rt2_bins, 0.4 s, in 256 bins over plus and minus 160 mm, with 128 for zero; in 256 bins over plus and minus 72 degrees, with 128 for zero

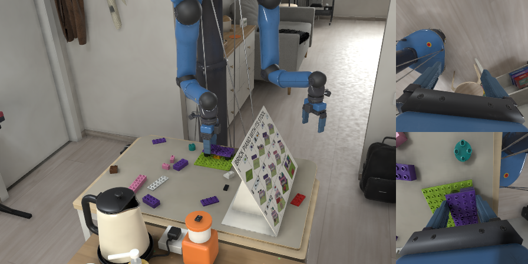R 281 -258 52, 0 0 -100, -62 79 0, 63. L 420 213 71, 0 0 -100, 100 -6 0, 94. Base. Camera 1527 -988 938, -77 41 -49, 50 86 -6

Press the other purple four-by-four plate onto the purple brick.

0 128 128 114 128 128 128 111 128 128 128 128 128 128 0 128 128 128
